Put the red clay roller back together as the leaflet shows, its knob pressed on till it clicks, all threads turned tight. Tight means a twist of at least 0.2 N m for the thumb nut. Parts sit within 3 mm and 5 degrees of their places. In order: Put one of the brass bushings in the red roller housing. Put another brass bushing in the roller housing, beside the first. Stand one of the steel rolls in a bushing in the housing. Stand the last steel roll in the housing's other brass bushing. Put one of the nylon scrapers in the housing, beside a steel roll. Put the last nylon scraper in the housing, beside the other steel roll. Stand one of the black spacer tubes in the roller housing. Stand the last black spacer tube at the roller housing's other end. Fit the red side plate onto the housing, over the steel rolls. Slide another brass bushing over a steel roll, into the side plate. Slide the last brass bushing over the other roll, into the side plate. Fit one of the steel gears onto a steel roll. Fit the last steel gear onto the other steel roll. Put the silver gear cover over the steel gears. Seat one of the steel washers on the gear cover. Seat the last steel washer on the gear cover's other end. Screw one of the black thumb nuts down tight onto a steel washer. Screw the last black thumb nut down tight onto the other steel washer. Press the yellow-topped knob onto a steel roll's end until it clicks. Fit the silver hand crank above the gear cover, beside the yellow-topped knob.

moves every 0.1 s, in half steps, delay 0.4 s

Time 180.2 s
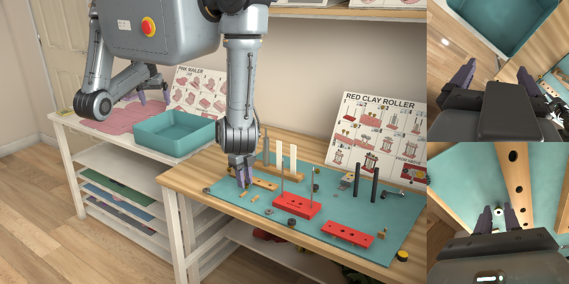C525 R519695557507599492578500563021e511608481 L437636632507597525598498479094e403600538

R500486500
R504472500
R527462497
R551458493
R576458489
R591462485
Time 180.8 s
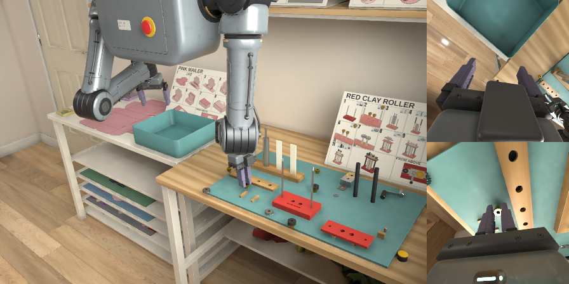C525 R519694557507599492578500563018e511608480 L437636632507597525598498479094e403600538

R595462479
R591460470
R587458459
R579458447
